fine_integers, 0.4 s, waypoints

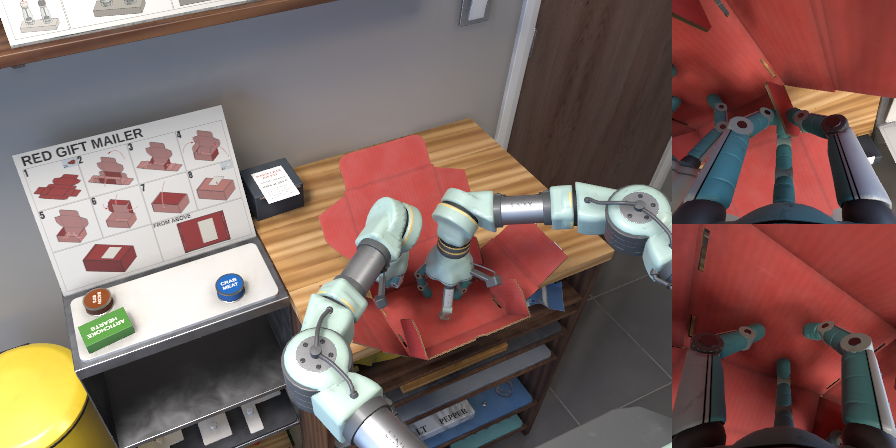R 588 -15 17, 0 1 -100, -1 100 1, 50, tips 0 -33 146, 29 16 146, -29 16 146. L 652 104 76, 34 -9 -94, 0 100 -9, 0, tips 0 11 146, 6 -3 146, -5 -3 147. Base. Camera -40 496 981, 66 -29 -69, -41 -91 -1
58834,-1497,1703,188,-31411,-165,4995,0,-3295,14577,2884,1616,14618,-2883,1589,14611,65247,10399,7586,-175,27914,-1337,0,0,1145,14616,617,-292,14590,-482,-279,14670,0,0,0

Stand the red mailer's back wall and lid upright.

58803,-1696,475,251,-31393,-42,4779,0,-3286,14680,2340,1587,14673,-2865,1933,14738,62145,9669,6072,-1979,26843,-1692,0,0,89,14082,-690,339,13696,980,562,13632,37,2,-1
